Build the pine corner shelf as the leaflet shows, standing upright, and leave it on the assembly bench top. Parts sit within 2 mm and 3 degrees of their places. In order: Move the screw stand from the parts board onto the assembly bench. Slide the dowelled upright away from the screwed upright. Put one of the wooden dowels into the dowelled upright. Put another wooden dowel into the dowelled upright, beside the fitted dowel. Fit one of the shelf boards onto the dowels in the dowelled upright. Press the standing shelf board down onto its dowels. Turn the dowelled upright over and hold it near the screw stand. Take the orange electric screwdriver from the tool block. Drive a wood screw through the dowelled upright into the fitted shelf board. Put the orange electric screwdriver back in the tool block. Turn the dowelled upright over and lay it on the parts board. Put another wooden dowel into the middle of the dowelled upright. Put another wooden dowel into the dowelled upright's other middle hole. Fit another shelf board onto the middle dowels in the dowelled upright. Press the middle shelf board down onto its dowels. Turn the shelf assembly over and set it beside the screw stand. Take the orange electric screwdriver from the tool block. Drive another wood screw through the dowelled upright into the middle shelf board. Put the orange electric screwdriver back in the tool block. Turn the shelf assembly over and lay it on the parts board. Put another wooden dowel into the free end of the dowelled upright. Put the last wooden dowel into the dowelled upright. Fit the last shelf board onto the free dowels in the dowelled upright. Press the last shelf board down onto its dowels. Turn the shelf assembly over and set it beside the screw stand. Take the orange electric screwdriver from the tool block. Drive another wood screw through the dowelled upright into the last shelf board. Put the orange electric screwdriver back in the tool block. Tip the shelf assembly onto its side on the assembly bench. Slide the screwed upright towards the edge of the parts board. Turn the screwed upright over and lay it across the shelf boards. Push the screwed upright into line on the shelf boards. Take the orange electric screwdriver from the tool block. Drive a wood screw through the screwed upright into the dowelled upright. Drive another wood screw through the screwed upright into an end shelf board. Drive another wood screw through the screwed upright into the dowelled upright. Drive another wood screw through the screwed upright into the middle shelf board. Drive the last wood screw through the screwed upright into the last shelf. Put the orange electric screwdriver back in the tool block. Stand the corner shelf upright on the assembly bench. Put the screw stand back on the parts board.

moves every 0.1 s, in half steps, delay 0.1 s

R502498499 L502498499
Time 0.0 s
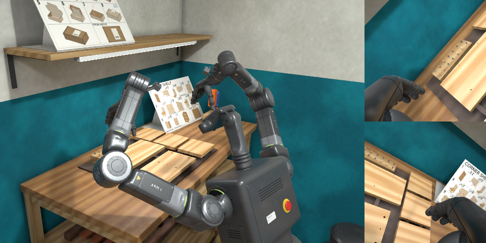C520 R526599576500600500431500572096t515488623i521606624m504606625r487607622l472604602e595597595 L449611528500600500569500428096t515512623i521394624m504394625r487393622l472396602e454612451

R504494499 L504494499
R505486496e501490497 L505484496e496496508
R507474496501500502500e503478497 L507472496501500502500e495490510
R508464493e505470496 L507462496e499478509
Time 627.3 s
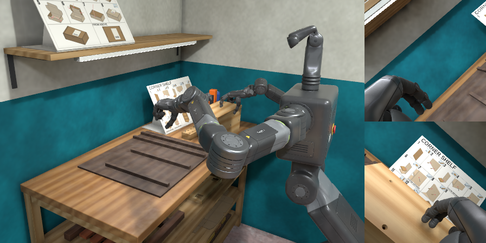C520 R570633675470594515416466542070t515504625i523589625m506589625r490540566l478539559e676628655 L485607541470591530564542436038t515480624i524427625m506427625r490460566l479461560e532591435

hold
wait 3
R498500501
hold
Rt500501500
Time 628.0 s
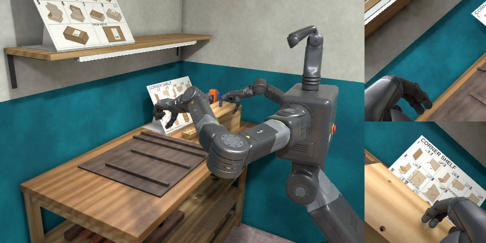C520 R569633676470594515416466542070t515504624i523589625m506589625r490540566l478539559e675628655 L485607541470591530564542436038t515480624i524427625m506427625r490460566l479461560e532591435

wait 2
R498498501
Rt500502499
hold
R499498503t500503500
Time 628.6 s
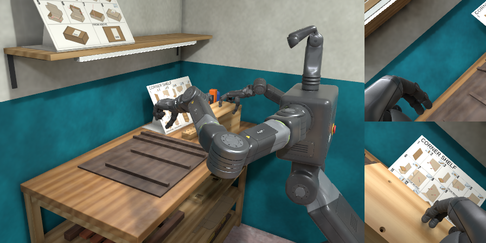C520 R569633676470594515416466542071t515503624i523589625m506589625r490540566l478539559e675628655 L485607541470591530564542436038t515480624i524427625m506427625r490460566l479461560e532591435

hold
R498498501
hold
hold
hold
Rt500503501
R498500501
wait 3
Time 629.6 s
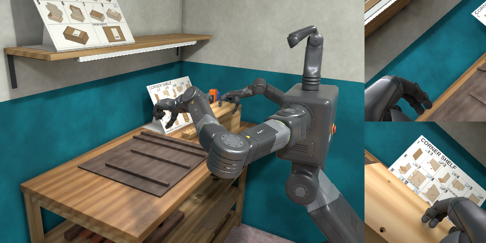C520 R568633676470594515416466542070t515504625i523589625m506589625r490540566l478539559e675628655 L485607541470591530564542436038t515480624i524427625m506427625r490460566l479461560e532591435

hold
R507476496t501500500i500498500
R511454496t500507500i500495500m500496500r500500499
R501436516499500496500t501517499i500490500m500491499r500500497l501500498
R485434543495498491500t501528497i499485500m500485498
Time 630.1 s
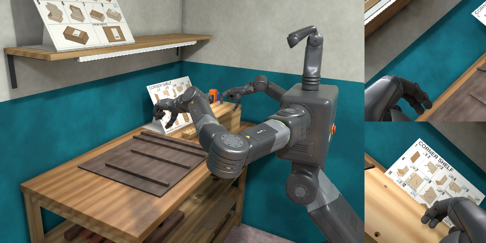C520 R570627676470594515416466542064t515507625i523586625m506587625r490540566l478539559e675626656 L485607541470591530564542436038t515480624i524427625m506427625r490460566l479461560e532591435

R474448572494498487500t500498499i500501500m500500501r500500501l500500501
R467466594492498484500t499489500m500505501
R463476602492498482500
R463476602490496484500
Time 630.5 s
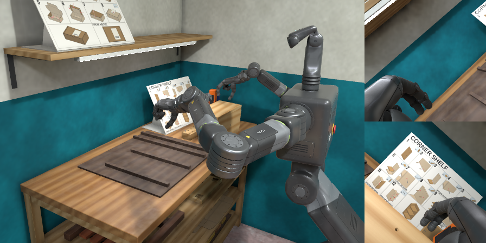C520 R565618692480597510412478543056t515512624i523583625m506584625r490540566l478539559e664617664 L485607541470591530564542436038t515480624i524427625m506427625r490460566l479461560e532591435

R463478602490496484500
R465478601492496484500
R466480592494498483500
R469480582495498485500
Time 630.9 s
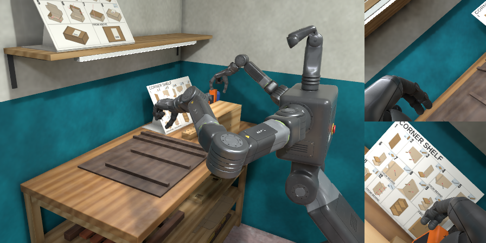C520 R557613713492600502409492541061t515509624i523585625m506585625r490540566l478539560e641610668 L485607541470591530564542436038t515480624i524427625m506427625r490460566l479461560e532591435

R475484568496498489500
R481488551499500492500
R493492528501500496500
hold
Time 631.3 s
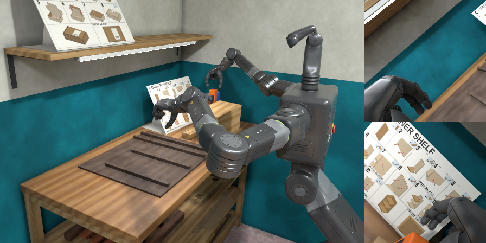C520 R553611726500600497408501540061t515509624i523585625m506585625r490540566l478539560e623595666 L484607541470591530564542436038t515480624i524427625m506427625r490460566l479461560e532591435

hold
hold
R500498500
hold
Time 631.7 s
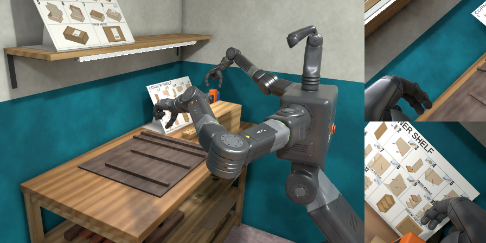C520 R553611726500600498408501540061t515509624i523585625m506585625r490540566l478539560e621593666 L485607541470591530564542436038t515480624i524427625m506427625r490460566l479461560e532591435

Rt500499500i500501500
R501498497t500495501i500507501m500503500r500500503l501499501
Rt500488501i499511501m499510501r499501524l502497513
Rt501484500i498517500m498517501r497526550l499509538
